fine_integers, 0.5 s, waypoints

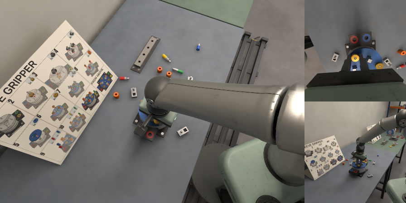R 316 384 102, 0 0 -100, 76 66 0, 24. Base. Camera 155 464 686, 37 -14 -92, -34 -94 1
31613,38381,10175,-13034,-28569,-60,2360,0,0,0

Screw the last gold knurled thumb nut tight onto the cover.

31649,38384,10243,-26535,-16804,-78,0,7,-10,1
